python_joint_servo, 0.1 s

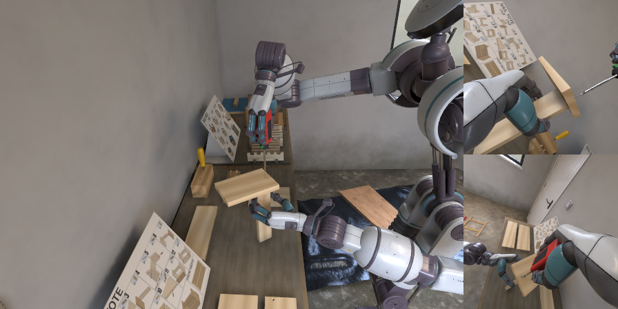R joints 86 20 -52 111 75 -90 16, 567 119 1278, -1 0 -100, 41 91 -1, 35, tips 22 29 153, 30 85 155, 6 85 154. L joints -3 17 -6 124 36 -12 71, 580 132 1035, 56 -82 8, -82 -56 -3, 48, tips 22 -23 153, 30 -92 154, 6 -92 154. Torso joints 545. Base. Camera 531 980 1704, 15 -86 -49, -99 -12 -9
right.servo_j([1.501, 0.358, -0.909, 1.944, 1.314, -1.567, 0.271])
right.gripper.move(0.035)
right.move_thumb(0.022, 0.029, 0.153)
right.move_index(0.030, 0.085, 0.155)
right.move_middle(0.006, 0.085, 0.154)
left.servo_j([-0.050, 0.297, -0.100, 2.159, 0.630, -0.201, 1.243])
left.gripper.move(0.048)
left.move_thumb(0.022, -0.023, 0.153)
left.move_index(0.030, -0.092, 0.154)
left.move_middle(0.006, -0.092, 0.154)
torso.move(0.545)
base.move(0.000, 0.000, 0.000)

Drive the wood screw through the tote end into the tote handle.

right.servo_j([1.503, 0.359, -0.910, 1.946, 1.314, -1.570, 0.271])
right.gripper.move(0.021)
right.move_thumb(0.026, 0.067, 0.140)
right.move_index(0.029, 0.058, 0.146)
right.move_middle(0.006, 0.070, 0.148)
left.servo_j([-0.051, 0.300, -0.101, 2.159, 0.632, -0.199, 1.244])
left.gripper.move(0.033)
left.move_thumb(0.025, -0.063, 0.141)
left.move_index(0.030, -0.064, 0.147)
left.move_middle(0.006, -0.077, 0.150)
